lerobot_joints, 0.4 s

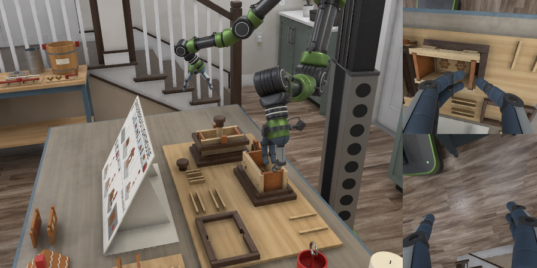R joints 18 38 40 -13 -115 -19, 569 -398 -15, 0 0 -100, 100 0 0, 126, tips 0 -75 146, 12 74 147, -12 74 147. L joints 56 23 89 -22 -89 -137, 362 685 128, 4 -14 -99, -22 97 -14, 20, tips 0 19 145, 12 -18 146, -12 -18 147. Torso joints 813. Base. Camera 565 1639 699, 0 -90 -44, -100 2 -4
{"right_j1.pos": 17.7, "right_j2.pos": 37.7, "right_j3.pos": 39.6, "right_j4.pos": -12.5, "right_j5.pos": -115.4, "right_j6.pos": -19.1, "right_grip.pos": 100, "right_thumb_x.pos": 0.0, "right_thumb_y.pos": -74.8, "right_thumb_z.pos": 145.6, "right_index_x.pos": 11.5, "right_index_y.pos": 73.6, "right_index_z.pos": 146.7, "right_middle_x.pos": -11.5, "right_middle_y.pos": 73.6, "right_middle_z.pos": 146.7, "left_j1.pos": 56.0, "left_j2.pos": 23.0, "left_j3.pos": 89.4, "left_j4.pos": -22.4, "left_j5.pos": -89.1, "left_j6.pos": -137.4, "left_grip.pos": 15, "left_thumb_x.pos": 0.0, "left_thumb_y.pos": 18.9, "left_thumb_z.pos": 145.4, "left_index_x.pos": 11.5, "left_index_y.pos": -17.7, "left_index_z.pos": 146.5, "left_middle_x.pos": -11.5, "left_middle_y.pos": -17.8, "left_middle_z.pos": 146.5, "t1.pos": 813.0, "forward.pos": 0.0, "left.pos": 0.0, "turn_left.pos": 0.0}

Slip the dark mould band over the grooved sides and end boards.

{"right_j1.pos": 17.3, "right_j2.pos": 37.3, "right_j3.pos": 40.6, "right_j4.pos": -12.5, "right_j5.pos": -116.0, "right_j6.pos": -18.7, "right_grip.pos": 100, "right_thumb_x.pos": 0.0, "right_thumb_y.pos": -74.8, "right_thumb_z.pos": 145.6, "right_index_x.pos": 11.5, "right_index_y.pos": 73.6, "right_index_z.pos": 146.7, "right_middle_x.pos": -11.5, "right_middle_y.pos": 73.6, "right_middle_z.pos": 146.7, "left_j1.pos": 56.4, "left_j2.pos": 23.7, "left_j3.pos": 87.8, "left_j4.pos": -22.2, "left_j5.pos": -88.4, "left_j6.pos": -137.5, "left_grip.pos": 15, "left_thumb_x.pos": 0.0, "left_thumb_y.pos": 19.1, "left_thumb_z.pos": 145.5, "left_index_x.pos": 11.5, "left_index_y.pos": -17.1, "left_index_z.pos": 146.4, "left_middle_x.pos": -11.5, "left_middle_y.pos": -17.2, "left_middle_z.pos": 146.5, "t1.pos": 813.0, "forward.pos": 1.1, "left.pos": 23.8, "turn_left.pos": 0.0}
